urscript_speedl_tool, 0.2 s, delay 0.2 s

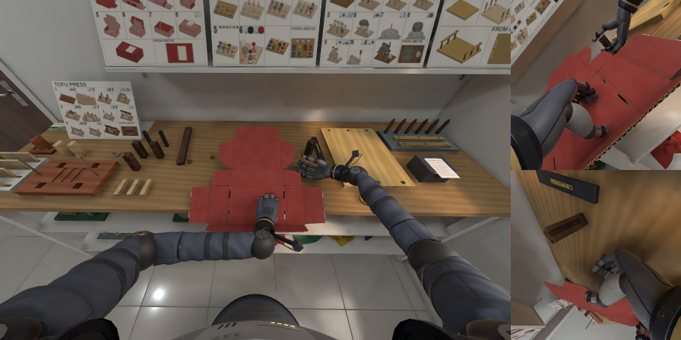R 211 546 552, -86 -18 47, 0 93 36, 44, tips 15 18 124, 21 76 125, 4 77 125, -12 77 122, -27 79 109. L 61 616 338, 2 90 44, -25 43 -87, 62, tips 14 -8 125, 22 -86 125, 4 -85 125, -12 -86 122, -27 -88 109. Base. Head 0 48. Camera 1471, 0 74 67, 100 0 0

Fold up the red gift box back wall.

speedl(in_tool([-0.001, 0.000, 0.124, 0.00, 0.00, 0.00]), a=5) # right
rq_move(205) # right
set_thumb([0.000, 0.020, 0.000]) # right
set_index([0.000, -0.025, 0.000]) # right
set_middle([0.000, -0.029, 0.000]) # right
set_ring([0.000, -0.026, 0.000]) # right
set_little([0.000, -0.026, 0.000]) # right
speedl(in_tool([0.000, 0.000, 0.000, 0.00, 0.00, 0.00]), a=5) # left
rq_move(90) # left
set_thumb([0.000, 0.000, 0.000]) # left
set_index([0.000, 0.000, 0.000]) # left
set_middle([0.000, -0.005, -0.001]) # left
set_ring([0.000, 0.000, 0.000]) # left
set_little([0.000, 0.000, 0.000]) # left
set_base([0.000, 0.000, 0.00])
set_head([0.00, 0.00])
